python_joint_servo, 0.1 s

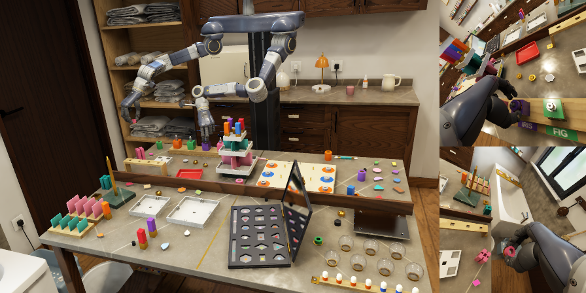R joints 51 76 -84 72 47 -62 47, 647 -356 221, 4 -2 -100, 94 -34 5, 18, tips 14 27 124, 24 59 126, 6 61 126, -10 43 56, -22 42 51. L joints -15 56 -79 64 21 -103 117, 469 -67 87, 1 2 -100, -76 -65 -2, 32, tips 15 -23 124, 24 -70 125, 7 -71 126, -10 -41 65, -22 -39 59. Torso joints 715. Base. Camera 1787 872 752, -77 -50 -40, -51 86 -9
right.servo_j([0.888, 1.329, -1.462, 1.258, 0.822, -1.083, 0.816])
right.gripper.move(0.018)
right.move_thumb(0.014, 0.027, 0.124)
right.move_index(0.024, 0.059, 0.126)
right.move_middle(0.006, 0.061, 0.126)
right.move_ring(-0.010, 0.043, 0.056)
right.move_little(-0.022, 0.042, 0.051)
left.servo_j([-0.265, 0.971, -1.384, 1.124, 0.368, -1.791, 2.043])
left.gripper.move(0.032)
left.move_thumb(0.015, -0.023, 0.124)
left.move_index(0.024, -0.070, 0.125)
left.move_middle(0.007, -0.071, 0.126)
left.move_ring(-0.010, -0.041, 0.065)
left.move_little(-0.022, -0.039, 0.059)
torso.move(0.715)
base.move(0.000, 0.000, 0.000)

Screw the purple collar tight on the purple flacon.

right.servo_j([0.888, 1.327, -1.463, 1.258, 0.820, -1.082, 0.817])
right.gripper.move(0.002)
right.move_thumb(0.016, 0.040, 0.121)
right.move_index(0.022, 0.053, 0.124)
right.move_middle(0.005, 0.051, 0.121)
right.move_ring(-0.010, 0.042, 0.056)
left.servo_j([-0.466, 1.017, -1.177, 0.790, 0.446, -1.914, 2.329])
left.gripper.move(0.033)
left.move_index(0.024, -0.071, 0.125)
left.move_ring(-0.010, -0.040, 0.066)
left.move_little(-0.021, -0.039, 0.059)
torso.move(0.716)
